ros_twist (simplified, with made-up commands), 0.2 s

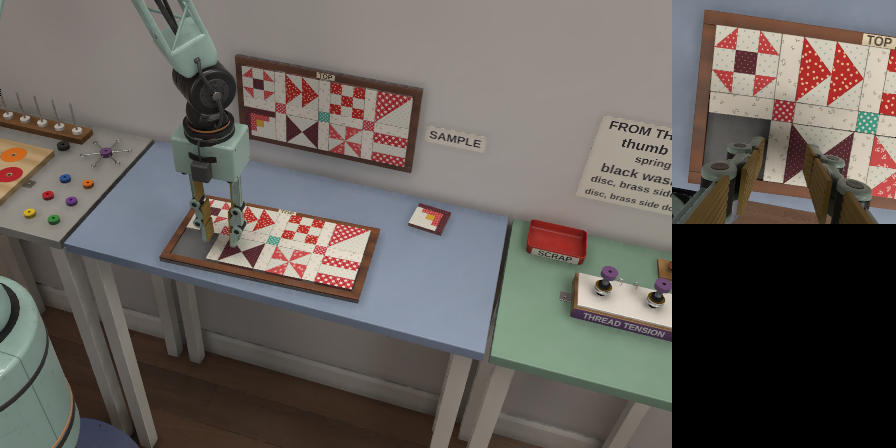R 396 -320 62, 0 0 -100, 6 -100 0, 46. Base. Camera -482 -810 972, 72 20 -67, 30 -95 3

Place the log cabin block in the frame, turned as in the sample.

twist: {linear: {x: 0.100, y: -0.161, z: 0.043}, angular: {x: -0.01, y: -0.01, z: -0.08}}
gripper: {position: 0.079}
cmd_vel: {linear: {x: 0.000, y: 0.000}, angular: {z: 0.00}}
